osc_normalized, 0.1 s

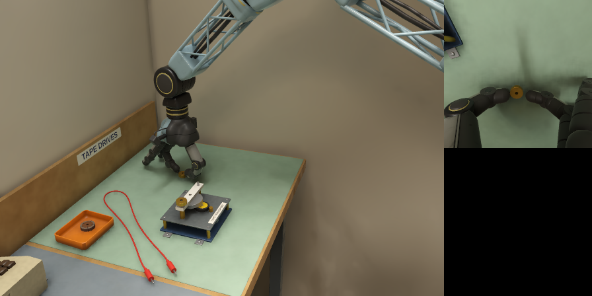R 836 -186 12, -1 0 -100, 93 -37 -1, 28, tips 0 -27 158, 30 123 159, 0 24 160, -30 123 158. Camera 361 792 610, 31 -85 -43, -94 -33 -2

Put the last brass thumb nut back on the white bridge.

[0.000, 0.000, 0.000, 0.000, 0.000, 0.000, 0.72, 0.000, 0.019, 0.000, 0.000, 0.000, 0.000, 0.000, -0.025, 0.000, 0.000, 0.000, 0.000]
